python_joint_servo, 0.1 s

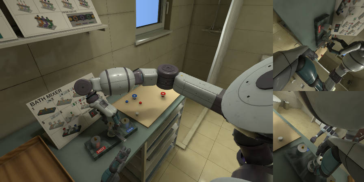R joints 130 7 -91 68 124 -115 -126, 711 84 919, -1 0 -100, -97 -24 0, 42, tips 21 27 153, 34 89 155, 9 89 154. L joints 26 28 21 137 108 -71 114, 503 178 972, 7 -85 52, -44 44 78, 119, tips 21 14 152, 30 -130 154, 6 -130 154. Torso joints 288. Base. Camera 236 388 1504, 56 -61 -56, -75 -67 -1
right.servo_j([2.273, 0.127, -1.595, 1.194, 2.161, -2.008, -2.200])
right.gripper.move(0.042)
right.move_thumb(0.021, 0.027, 0.153)
right.move_index(0.034, 0.089, 0.155)
right.move_middle(0.009, 0.089, 0.154)
left.servo_j([0.456, 0.485, 0.365, 2.386, 1.892, -1.234, 1.988])
left.gripper.move(0.119)
left.move_thumb(0.021, 0.014, 0.152)
left.move_index(0.030, -0.130, 0.154)
left.move_middle(0.006, -0.130, 0.154)
torso.move(0.288)
base.move(0.000, 0.000, 0.000)

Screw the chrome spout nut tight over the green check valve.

right.servo_j([2.292, 0.131, -1.624, 1.194, 2.191, -1.983, -2.189])
right.gripper.move(0.033)
right.move_thumb(0.021, 0.031, 0.153)
right.move_index(0.034, 0.083, 0.154)
right.move_middle(0.009, 0.084, 0.154)
left.servo_j([0.459, 0.487, 0.365, 2.388, 1.892, -1.233, 1.992])
torso.move(0.287)
